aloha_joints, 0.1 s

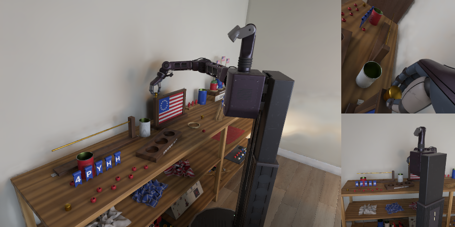R joints 100 60 -104 72 118 -57 -35, 565 -322 270, -5 1 -100, 76 64 -3, 19, tips 13 24 104, 18 56 105, 3 55 105, -11 51 102, -23 54 92. Torso joints 773. Base. Camera 230 1104 701, 15 -92 -37, -99 -17 3
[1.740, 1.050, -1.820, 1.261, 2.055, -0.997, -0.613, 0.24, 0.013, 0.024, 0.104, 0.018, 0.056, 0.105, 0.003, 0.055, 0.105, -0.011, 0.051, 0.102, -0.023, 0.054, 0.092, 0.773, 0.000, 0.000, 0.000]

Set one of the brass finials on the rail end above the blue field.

[1.814, 1.081, -1.917, 1.364, 1.979, -0.894, -0.441, 0.05, 0.015, 0.042, 0.098, 0.017, 0.044, 0.101, 0.003, 0.051, 0.104, -0.011, 0.051, 0.102, -0.023, 0.054, 0.092, 0.772, 0.000, 0.000, 0.000]
